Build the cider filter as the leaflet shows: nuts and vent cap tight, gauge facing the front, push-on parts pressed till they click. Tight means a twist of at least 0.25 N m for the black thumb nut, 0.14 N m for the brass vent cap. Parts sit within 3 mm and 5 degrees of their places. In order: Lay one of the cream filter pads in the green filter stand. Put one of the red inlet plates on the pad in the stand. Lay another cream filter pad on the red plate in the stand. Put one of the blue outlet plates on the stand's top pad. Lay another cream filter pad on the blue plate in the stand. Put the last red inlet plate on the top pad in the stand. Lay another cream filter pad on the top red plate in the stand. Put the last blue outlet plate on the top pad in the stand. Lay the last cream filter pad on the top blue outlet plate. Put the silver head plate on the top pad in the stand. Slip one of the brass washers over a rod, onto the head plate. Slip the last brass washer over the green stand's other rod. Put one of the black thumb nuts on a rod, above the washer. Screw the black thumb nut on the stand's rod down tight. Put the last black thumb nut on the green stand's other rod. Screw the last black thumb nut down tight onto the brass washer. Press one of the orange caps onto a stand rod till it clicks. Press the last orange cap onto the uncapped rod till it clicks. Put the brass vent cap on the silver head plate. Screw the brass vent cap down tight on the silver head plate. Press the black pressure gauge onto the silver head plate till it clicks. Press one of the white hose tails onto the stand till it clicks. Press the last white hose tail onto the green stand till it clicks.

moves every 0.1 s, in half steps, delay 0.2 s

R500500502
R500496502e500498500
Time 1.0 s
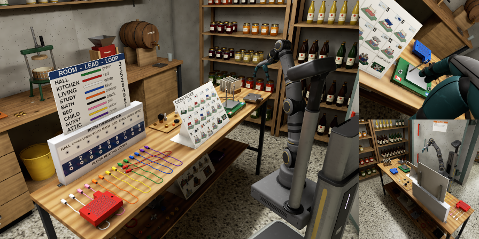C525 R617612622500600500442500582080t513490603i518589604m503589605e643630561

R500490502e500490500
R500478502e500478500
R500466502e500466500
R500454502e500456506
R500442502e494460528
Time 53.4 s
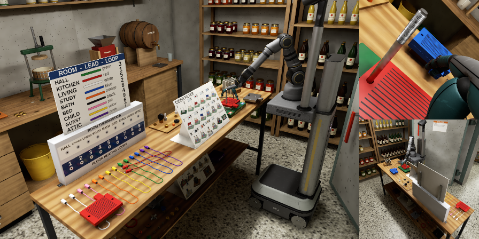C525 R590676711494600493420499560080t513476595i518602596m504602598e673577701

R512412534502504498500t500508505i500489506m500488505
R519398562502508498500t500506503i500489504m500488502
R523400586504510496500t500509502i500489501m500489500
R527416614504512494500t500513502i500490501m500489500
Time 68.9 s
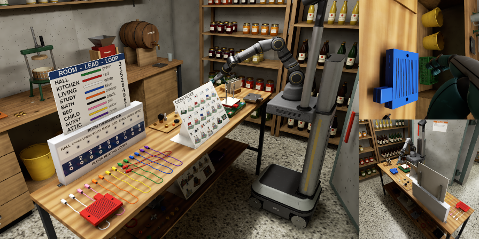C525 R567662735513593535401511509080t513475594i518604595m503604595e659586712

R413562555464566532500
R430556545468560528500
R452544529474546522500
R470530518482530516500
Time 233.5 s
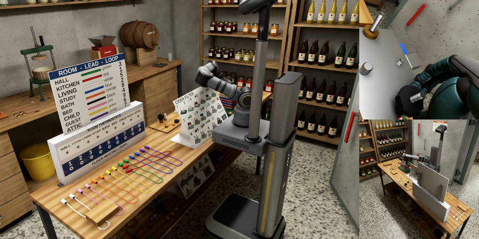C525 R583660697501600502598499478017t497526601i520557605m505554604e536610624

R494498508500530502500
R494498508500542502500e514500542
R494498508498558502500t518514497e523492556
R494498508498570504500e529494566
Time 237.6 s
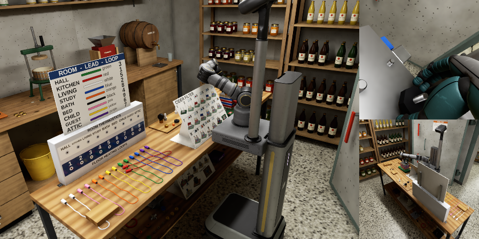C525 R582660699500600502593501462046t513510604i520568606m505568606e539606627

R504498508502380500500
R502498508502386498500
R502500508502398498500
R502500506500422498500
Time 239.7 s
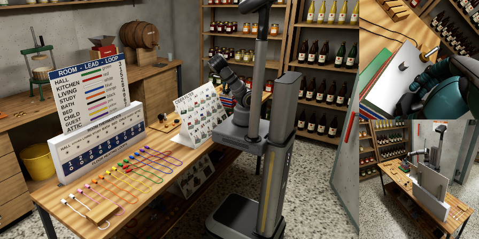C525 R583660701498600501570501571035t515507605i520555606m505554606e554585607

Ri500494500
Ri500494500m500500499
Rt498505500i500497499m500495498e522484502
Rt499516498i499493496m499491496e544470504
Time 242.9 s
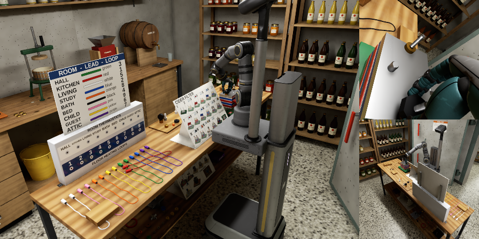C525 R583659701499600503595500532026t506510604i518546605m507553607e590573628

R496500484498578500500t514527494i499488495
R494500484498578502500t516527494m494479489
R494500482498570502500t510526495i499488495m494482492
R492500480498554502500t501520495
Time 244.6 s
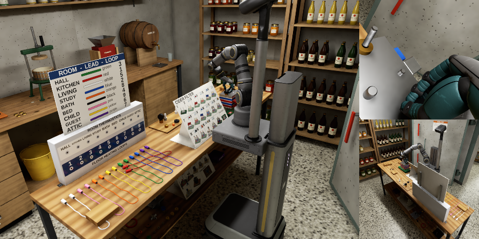C525 R585659702502600504592500462007t517525603i517536601m502553607e587579642

R492478492t499498500i500502500m499501499
R494478494t499497500i500502500m499500499
Rt498493501i501509501m500505498
R496492498500500500500t497487501i502520502m501511497
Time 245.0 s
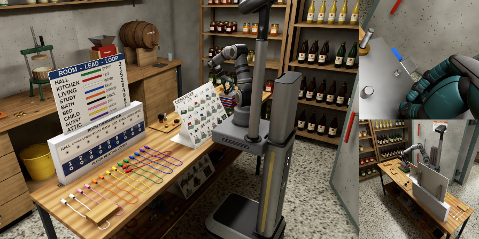C525 R584657701502600504592500462013t517523603i518540602m501557608e587579641

Rt497487501i502522503m503511498
Rt497492501i501519502m503507499
Rt498498500m503502500
Ri500506500
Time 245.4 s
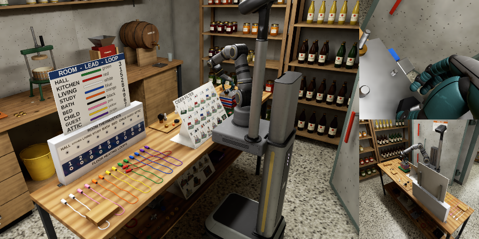C525 R584656701502600504592500462039t515512604i520559605m503567605e587578640

hold
R500506500t499499500i500502500m500501500
R500514500m500501500
R500520500
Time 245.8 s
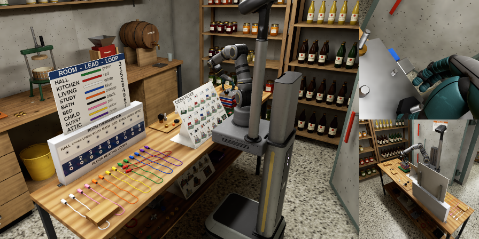C525 R584656700502600504592500461044t513511604i520567605m505568605e587578640

R500520502
R500514502
hold
hold
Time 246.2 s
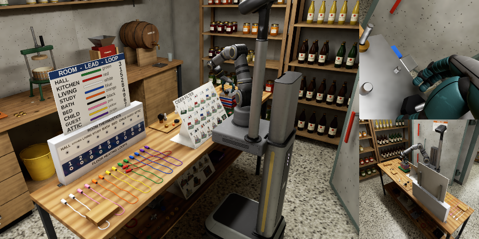C525 R584659701502600504592500461046t512510604i520568605m505569605e587579642

hold
R492500494498500502500t500499500i500502500m500501500
R488500488496500502500
R482500484494500504500
R484500484492500504500
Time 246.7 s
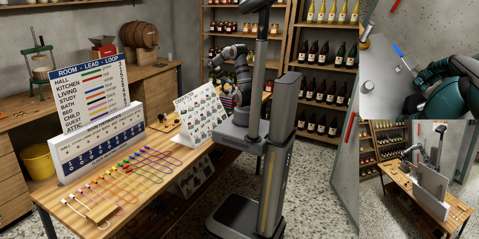C525 R583659700501600503592500461047t512510604i520569605m505569605e587579642

R488500490
hold
hold
hold
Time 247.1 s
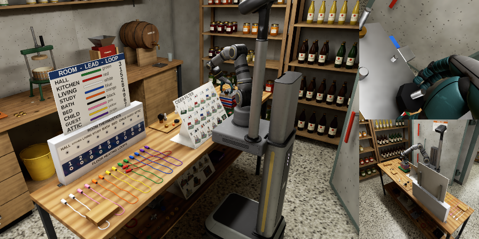C525 R581659697499600500592501461048t512509604i520570605m505569605e586579641

R502500502500496498500t500501500m500499500
R502500504500488498500i500499500
R504500504502472498500
R506500506502458500500
R506500504502446500500
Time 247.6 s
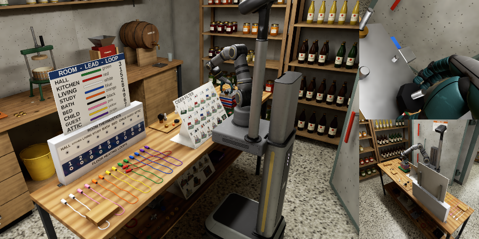C525 R581660698500600500594500467046t512510604i520569605m505569605e586579641

R504500504500444500500
R500500502500454498500
R498500502500466498500
hold
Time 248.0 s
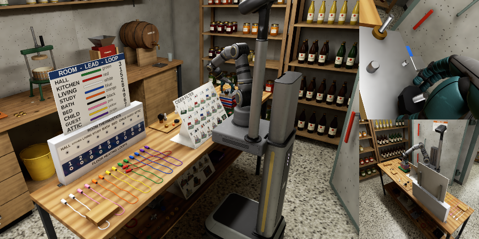C525 R582660698500600500600500497046t512510604i520569605m505569605e587576635

R500500500500492500500
hold
hold
hold
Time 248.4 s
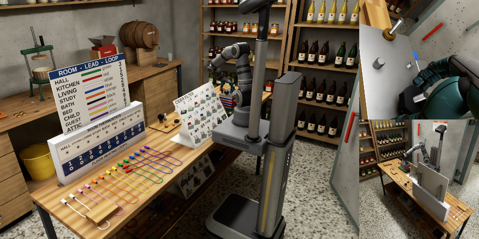C525 R582660698500600500600500505046t512510604i520569605m505569605e588575633

Rt500503500i500497500m500497500
Rt500505500i500495500m500495500
Rt500505500m500495500
Rt500504500i500495500m500495500
Rt500504500i500496500m500495500
Rt500504500i500496500m500495500
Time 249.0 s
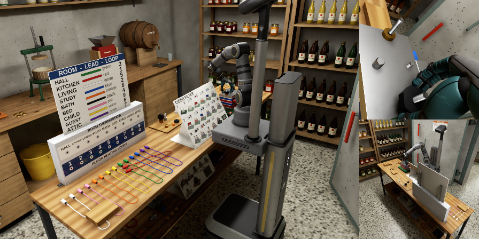C525 R582660698500600500600500505037t513514604i520564605m505564605e588575633

Rt500499500i500496500m500495500
Ri500496500m500500499
R500498502500504500500i500498500m500500499
R498498502500520500500t501512498i500497499m500495498
R498500502500538500500t502521496i499492498m500489497
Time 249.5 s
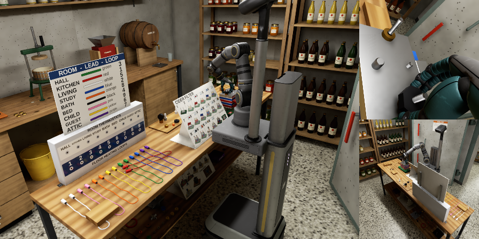C525 R582660698500600500600500505034t512514604i520559605m505561605e588575633

R498500502500552500500t502521495
R500500500500558500500t503520495i499491498m500489497
R500500500500560500500t506522494i499490497m499488496
R500500498500560500500t508524493i498489497m499486495e502520538
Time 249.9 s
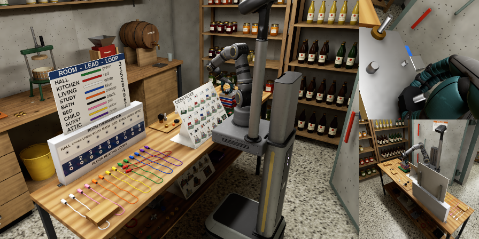C525 R582660699500600500598500480029t508517604i520558605m506560605e586578638

R500500498500560500500t511525493i498489497
R500500498500558500500t514525493i497489497m499485495
R498498498498548502500t517525493
R498500496498536502500t519526492m499485494
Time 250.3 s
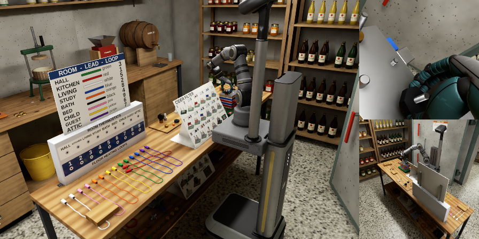C525 R582660699501600501586500448027t502518603i522556605m506560605e586581644

R496500494500528502500
R496500494500524500500
R498498498500496500500
Rt516525491m498483493
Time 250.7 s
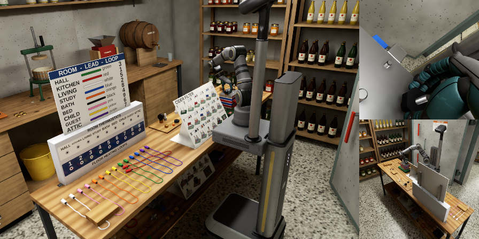C525 R583660699501600500575500434027t506519604i521555604m507561605e587582647

Rt517525491
R496498496500498500500
hold
Rt510516497i498495499m498490497
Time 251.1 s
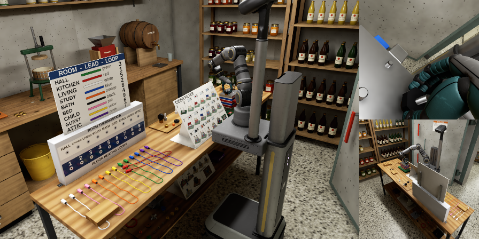C525 R583660699501600500579500439027t509518604i521555604m507560605e586582646

R498496496t501503500i500499500m500498500
R498492496t499499500i500501500m500501500
R498488496t499499500i500501500m500501500
R498482498t500499500i500502500m500502500
R498480500t500498500i499502500m500502500
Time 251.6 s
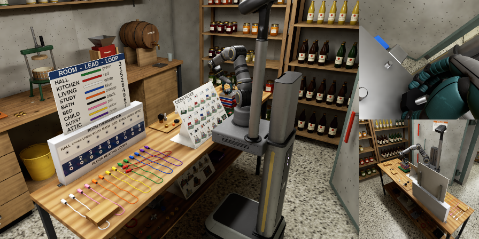C525 R583659699501600500579499438031t509516604i522557605m507562606e586582646

R498482500t501494500i499508500m500507500
Rt502494500i498510500m499505500
Rt503496500i499507500
Rt503499500
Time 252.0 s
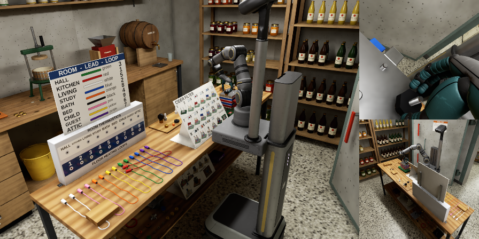C525 R582656699501600500578500438039t509513604i521562605m507566606e586581645

hold
Rt501501500
R496494502t501499500i500502500m500502499
R490482502500498500500
R472468502500492500500m500501500
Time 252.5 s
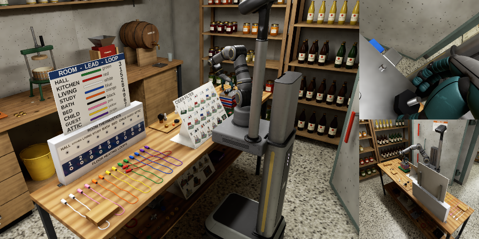C525 R582656699501600500578500438045t512511604i520568605m506568605e586581645

R444454503500480500500
R410452503500462500500
R380466501500442500500
R356488492500426500500
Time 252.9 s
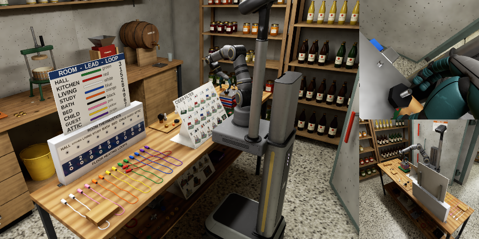C525 R574649699500600500584500446047t513510604i520569605m506570605e584581644

R344512486500418500500
R338528476500418500500
R340542468500420500500e446524505
R344552458500420502500
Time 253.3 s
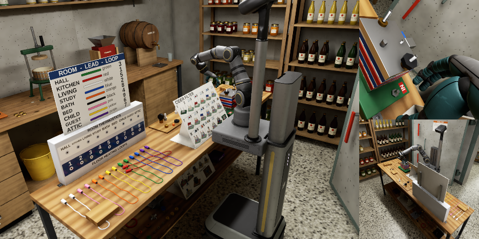C525 R549649697501600500599499488047t513510604i520569605m506570605e576583643

R351560450500420502500
R357566440500420502500
R363572431500418502500
R373576421500420502500
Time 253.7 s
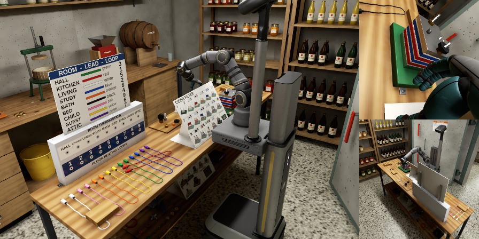C525 R524659689501600500594499535047t513509604i520569605m506569605e566587643

R383580413500422502500e450528485
R395582407500434502500
R413584407500452502500
R433578415500470502500
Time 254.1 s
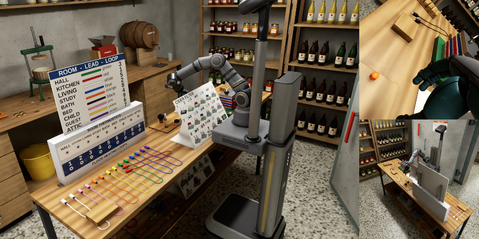C525 R503672674500600500569500572047t513509604i520569605m506569605e557592640

R455562438
R474542460
R488522482
hold
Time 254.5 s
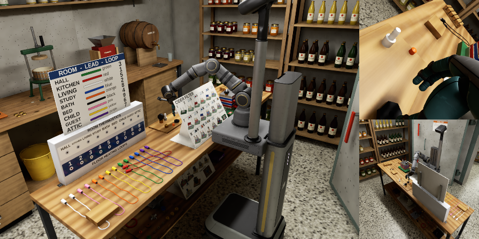C525 R493684662500600500559500581047t513509604i520569605m506569605e549599637

R500502500
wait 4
R502498502
hold
hold
hold
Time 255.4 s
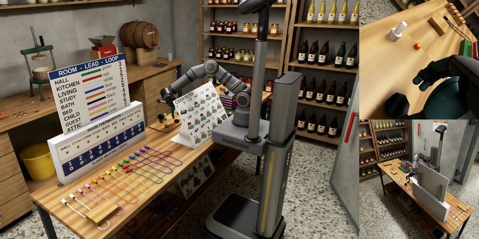C525 R493685661500600500559500581047t513509604i520569605m506569605e548599637

R502510502
R502522502
R502538502498500498500
R502546502
R502542500
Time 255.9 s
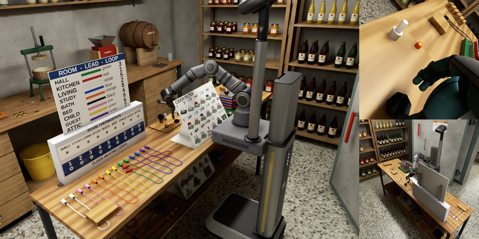C525 R493688661500600500559500581047t513509604i520569605m506569605e547601638

R502530500
R502514500
hold
hold
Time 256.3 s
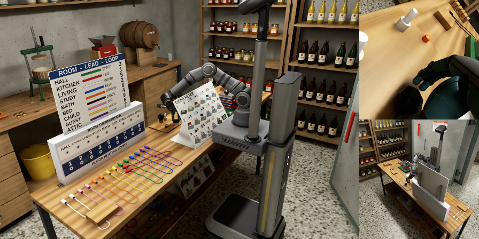C525 R493694661501600499559500581047t513509604i520569605m506569605e545604638

hold
Rt500504500i500497500m500497500
Rt500506500i500495500m500495500
Ri500495500m500495500
Rt500504500i500495500m500495500
Rt500504500i500495500m500495500
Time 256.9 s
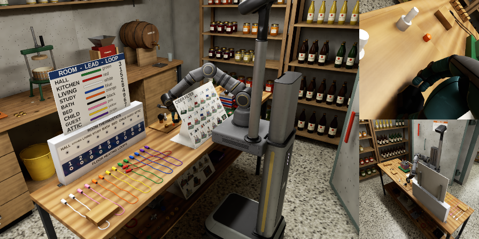C525 R493694661500600499559500581040t513513604i520566605m506566605e545604638

Ri500495500m500495500
Rt500504500i500495500m500494500
Rt500502500i500499500m500498499
Rt500509498i499497499m499497498
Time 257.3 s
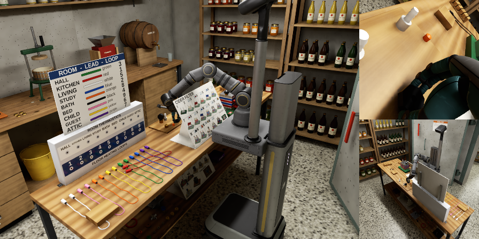C525 R493694661500600499559500581033t513516604i520561605m506561606e545604638

Rt501515497i499495499m499495498
Rt501517497i499493499m499493498
Rt501516497i499492499m500492498
Ri499491498m500491498
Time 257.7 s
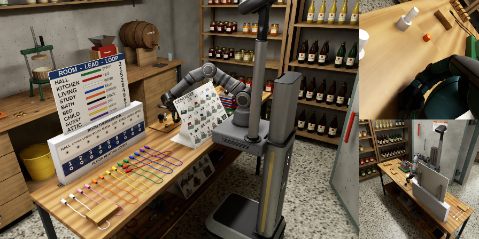C525 R493694661500600499559500581030t513518604i520561605m505560605e545604638

hold
Ri499491498
hold
hold
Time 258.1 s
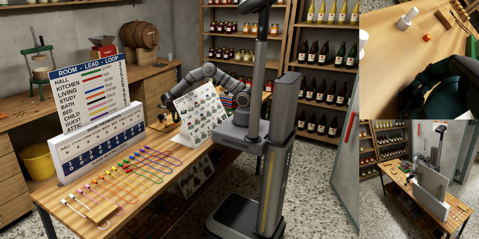C525 R493694661500600499559500581029t513518604i520560605m505560605e545604638

R500494502
R502486504500496500500e508492506
R504464512500488500500e522474506
R512440524500476500500e538454506
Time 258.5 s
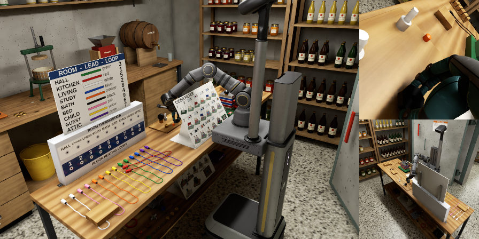C525 R493693661501600499559500581029t513518605i520560605m505560605e546603638

R521412548500460502500
R535396568500446502500
R551388589500440500500
R565388597500438500500
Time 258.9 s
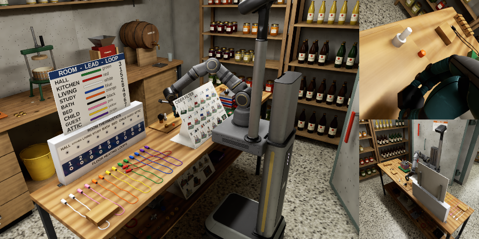C525 R495683666500600499545501589029t513518605i520560605m505560605e551597639

R579396603500442500500
R591404603500444500500
R601412601502448500500
R611420597502450498500
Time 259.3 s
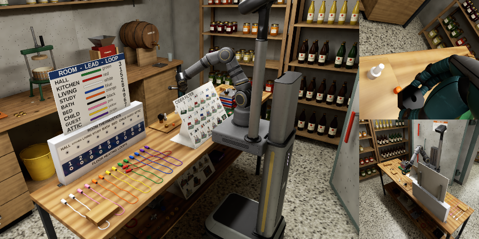C525 R508663684499600499507501600029t513518605i520560605m505560605e574579635

R621428593500450500500
R627438587500452500500
R633446581500452500500
R637456575502452498500
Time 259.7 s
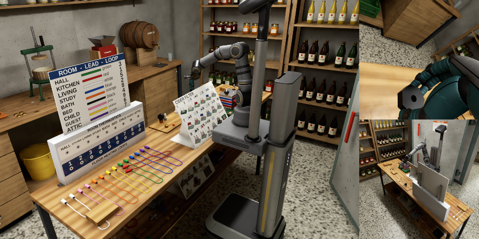C525 R527651700500600498478502598029t513518605i520560605m505559605e588573626

R641466568502452498500
R645474560500452500500
R651482554500450500500t500516496m500493498
R656488546500448500500
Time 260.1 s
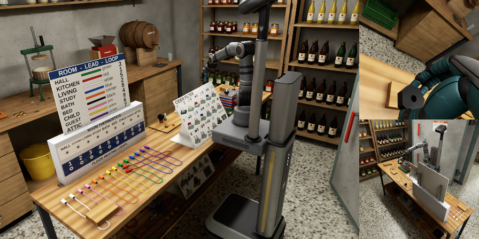C525 R551644713500600499453501588029t513518605i520560605m505559605e593572622

R660498540500442500500e557516551
R660508532500440500500e573524561
R650518522500436502500e581534567
R636526515500436502500
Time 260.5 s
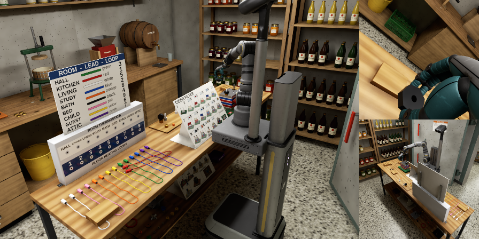C525 R578643720500600499427501569029t512518604i520560605m505560606e601574630

R604528507500444500500
R570524505500458500500
R536514502500476498500
R514506500
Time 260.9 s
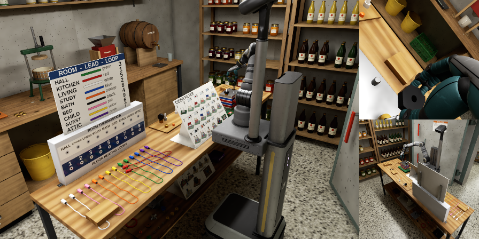C525 R597647722500600499409500541029t512518604i520560605m505560606e613580640

R502502500
hold
R498500500500500500500
hold
hold
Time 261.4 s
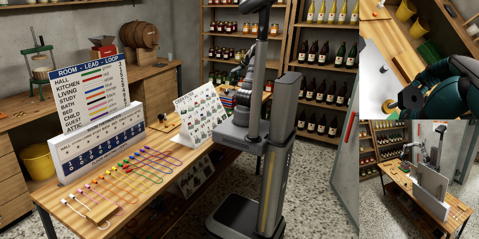C525 R599648722500600499407500537029t512518604i520560605m505560606e614582641

R498500500
R496502500
R496506500
R494510498
R496512498
R496514498502500500500
R498514500
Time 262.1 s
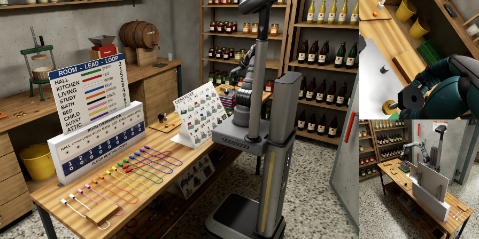C525 R599649722500600499407500537029t512518604i520560605m505560606e614582641

R498514500t502516496
R498514500
R498514500
R500514502
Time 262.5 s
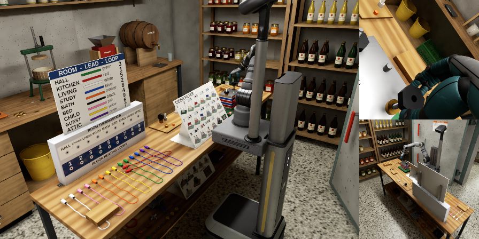C525 R599652722500600500407500537029t512518604i520560605m505560606e614582641

R498512502
R498512502
R498512500
R498514500
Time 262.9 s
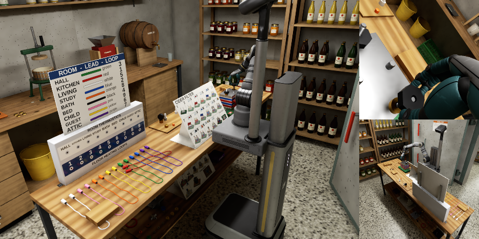C525 R599654722500600500407500537029t513518604i520560605m505560606e615582642

R498514500
R498514500
R498514500
R498512500
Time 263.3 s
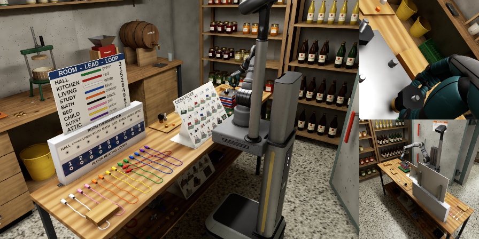C525 R599657722500600500407500537029t513518604i520560605m505560606e615583643

R498510500
hold
R498500502
hold
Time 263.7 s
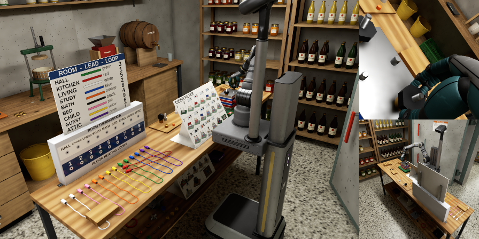C525 R599658722500600500407500537029t513518604i520560605m505559605e615583643

hold
R498500500
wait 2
Rt501509498i499495499m500496499
Rt500501500i500499500m500499500
Rt500499500i500501500m500501500
Rt500499500i500502500m500502500
Rt500499500i500503500m500502500
Rt500498500i500503500m500503500
Rt500492500i500507500m500509500
Rt500490500i500510500m500511500
Rt500493500i500508500
